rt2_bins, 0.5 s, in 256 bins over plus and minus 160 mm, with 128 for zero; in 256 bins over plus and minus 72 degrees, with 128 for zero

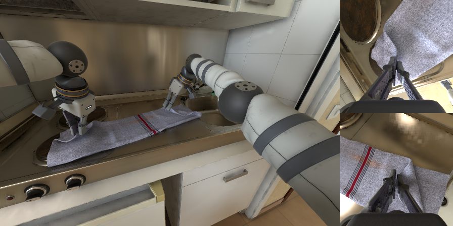R 661 -205 955, 36 35 -86, 57 -82 -9, 2. L 542 138 968, 31 25 -92, -54 -75 -38, 2. Camera 134 -30 1195, 84 -29 -45, -33 -94 0

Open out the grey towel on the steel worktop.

0 142 105 143 113 111 123 255 146 146 139 117 130 131 255
